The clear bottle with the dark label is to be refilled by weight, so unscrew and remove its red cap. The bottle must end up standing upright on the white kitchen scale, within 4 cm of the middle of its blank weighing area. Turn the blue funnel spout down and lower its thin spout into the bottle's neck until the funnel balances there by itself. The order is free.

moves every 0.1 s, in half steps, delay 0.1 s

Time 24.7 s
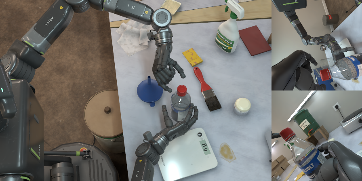C563 R519781373514510598598482488096t515487623i520595627m504607625r487607622l472603603e470749263 L515745382562554443567501574038t515490624i515417625m506457574r490460566l479461559e431701446

R499496494504500501500i501499500
hold
hold
hold
hold
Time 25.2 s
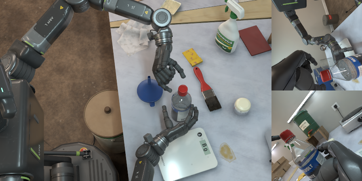C563 R519781373514509599598482488096t515487623i521596626m504607625r487607622l472603603e469750262 L515745382562554443567501574038t515490624i515417625m506457574r490460566l479461559e431701446

hold
hold
Ri500498500
hold
hold
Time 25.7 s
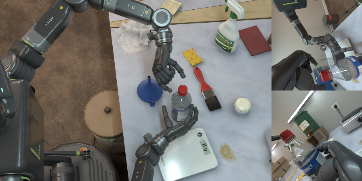C563 R519781373514509599598482488096t515487623i521595626m504607625r487607622l472603603e469750262 L515745382562554443567501574038t515490624i515417625m506457574r490460566l479461559e431701446

Ri499498501
hold
hold
hold
hold
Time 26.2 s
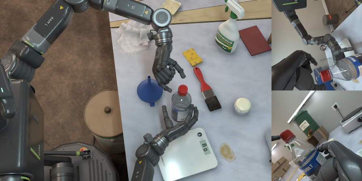C563 R519781373514509599598482488096t515487623i520595627m504607625r487607622l472603603e469750262 L515745382562554443567501574038t515490624i515417625m506457574r490460566l479461559e431701446

hold
Ri500499500
hold
Ri501500500
hold
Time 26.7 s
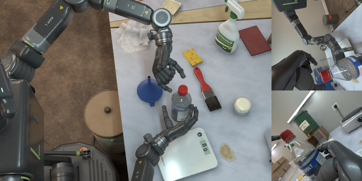C563 R519781373514509599598482488096t515487623i520596627m504607625r487607622l472603603e469750262 L515745382562554443567501574038t515490624i515417625m506457574r490460566l479461559e431701446

hold
Ri500501500
hold
hold
Ri500507498
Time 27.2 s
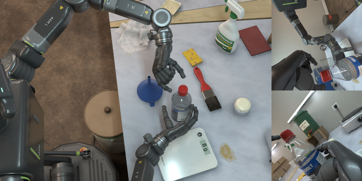C563 R519781373514509599598482488096t515487623i521597626m504607625r487607622l472603603e469750262 L515745382562554443567501574038t515490624i515417625m506457574r490460566l479461559e431701446

Ri500508498
Ri500507498
hold
hold
R498498498
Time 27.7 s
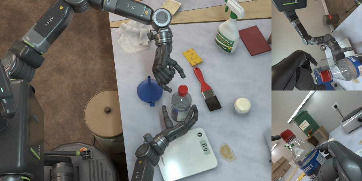C563 R519781373514509599598482488096t515487623i521604625m504607625r487607622l472603603e469750262 L515745382562554443567501574038t515490624i515417625m506457574r490460566l479461559e431701446

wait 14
R499498506t500510502i500496501m500495500r500495500l500496502 L501500496t500496500i499503500
R500498512t500511502 L503502496t501485499i501515499m500500499r500500499
R502498516i500497500m500495500r500495500l500495502 L507504495t500499500i500502500m500499500r499500500
R502498516t500505500i500505498m500495500r500496500l500495502 L509506495t501490499i501510499m500500499
R500498514t500504500m500495500r500495500l500495502 L511506493t499505501i499494501m500500501r500500501
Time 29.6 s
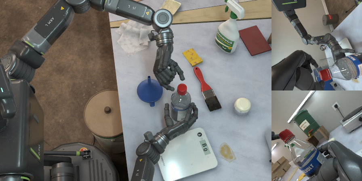C563 R520781376514509599598482488085t515499625i521598626m504599625r487600622l473592608e470750265 L516746381562554443567501574024t515481624i516427625m506456574r490460566l479461559e432702445

R498500512t500503500m500495500r500495500l500494502 L511508493t500503500
R499498506t500505500m500495500r500495500l499495501 L509506491
R497498504m500495500r500495500l499497500 L507508491
Rt500504500m500495500r500495500l499501499 L507506491
Rt500504500m500495500r500495500l499503498 L507504493
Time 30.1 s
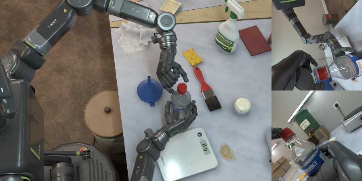C563 R520781377514509599598482488076t515505624i521600626m504591625r488592622l473583611e470751267 L519749380562554443567501574032t515485624i515421626m506456575r490460566l479461559e435703443

Rt500504500m500495500r500495500l499508498 L505502493
Rt500510500i500498501m500497500r500501500l499511497 L503502492
Rt502537494i500483503m500490499 L503502494
Rt505558480i499468502m500483497 L503500494
Rt506562474i499464501m500478497 L501500496
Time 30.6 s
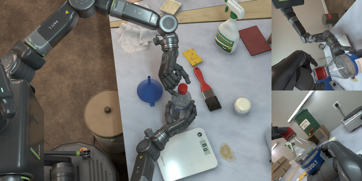C563 R520782377514509599598482488064t515514624i520595627m504591625r487592622l472592608e470751267 L520749379562554443567501574032t515485624i515421626m506456575r490460566l479461559e437704442

R500496498t507561472i500465500m500473495l500496501
Rt507559470i500461495m501470494r500494500
Ri500461494r500492500l500496501 L498498498
Ri500466495
Rt507558469m500472494r500491499
